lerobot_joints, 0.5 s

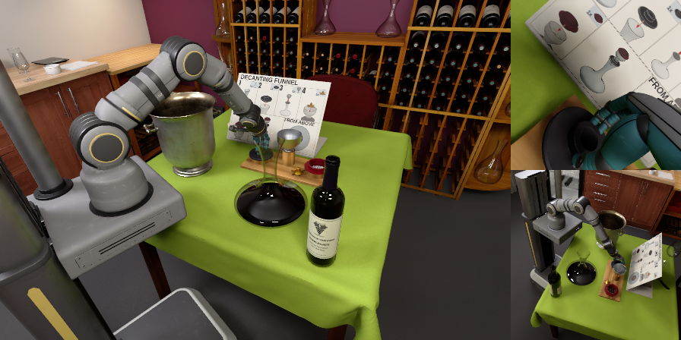R joints 3 53 8 88 62 9 -83, 601 83 57, 0 0 -100, 91 41 0, 38, tips 13 14 105, 18 64 105, 3 64 105. Torso joints 554. Base. Camera -48 -647 611, 54 64 -55, 75 -66 -4
{"j1.pos": 2.6, "j2.pos": 53.4, "j3.pos": 8.0, "j4.pos": 88.2, "j5.pos": 61.9, "j6.pos": 8.9, "j7.pos": -83.1, "grip.pos": 47, "thumb_x.pos": 12.8, "thumb_y.pos": 13.9, "thumb_z.pos": 104.5, "index_x.pos": 17.8, "index_y.pos": 64.5, "index_z.pos": 105.4, "middle_x.pos": 3.2, "middle_y.pos": 63.6, "middle_z.pos": 105.2, "t1.pos": 554.3, "forward.pos": 0.0, "left.pos": 0.0, "turn_left.pos": 0.0}

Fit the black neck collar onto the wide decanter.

{"j1.pos": -10.8, "j2.pos": 41.5, "j3.pos": -8.7, "j4.pos": 92.0, "j5.pos": 55.1, "j6.pos": 17.8, "j7.pos": -63.2, "grip.pos": 26, "thumb_x.pos": 14.8, "thumb_y.pos": 37.5, "thumb_z.pos": 98.4, "index_x.pos": 17.3, "index_y.pos": 49.0, "index_z.pos": 102.4, "middle_x.pos": 3.2, "middle_y.pos": 56.6, "middle_z.pos": 103.2, "t1.pos": 554.4, "forward.pos": 0.2, "left.pos": 0.0, "turn_left.pos": 0.0}
